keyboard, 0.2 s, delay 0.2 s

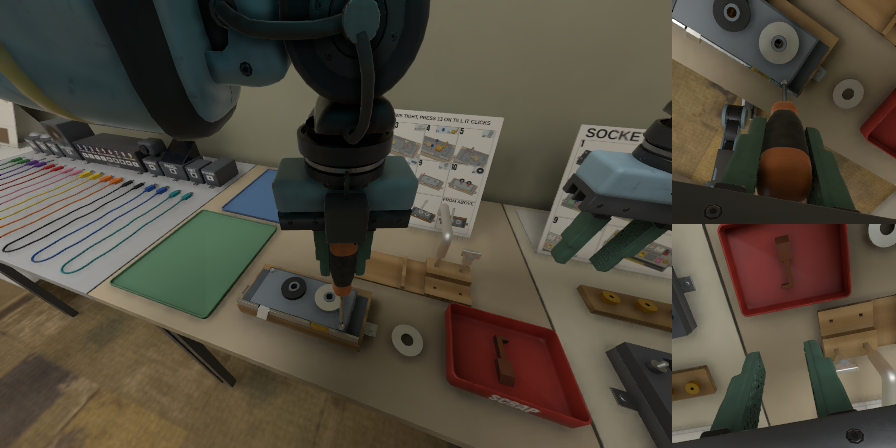R 308 211 186, 0 100 0, -96 0 29, 32. L 8 204 169, 1 100 1, 100 -1 2, 29. Base. Camera 419, 0 65 76, 100 0 0

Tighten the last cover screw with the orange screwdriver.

L> d1 r1 q25 x29
